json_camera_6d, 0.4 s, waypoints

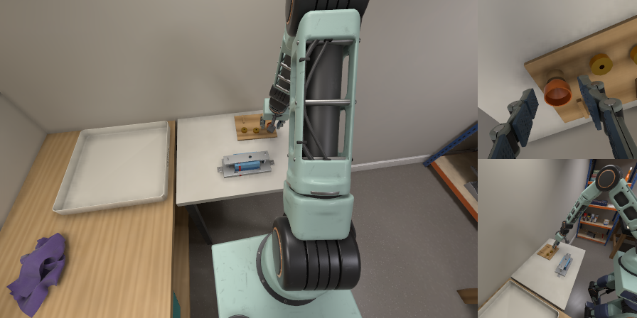R 139 -148 892, 2 20 98, -100 -3 2, 55. Base. Camera 713, 0 -56 -83
{"arm": {"position": [0.139, -0.148, 0.892], "rotation": [-0.033, 0.979, -0.200, -0.999, -0.029, 0.024], "gripper": 0.055}, "base": [0.000, 0.000, 0.000]}

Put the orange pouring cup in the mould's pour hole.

{"arm": {"position": [0.139, -0.148, 0.891], "rotation": [-0.033, 0.979, -0.201, -0.999, -0.029, 0.024], "gripper": 0.029}, "base": [0.000, 0.000, 0.000]}
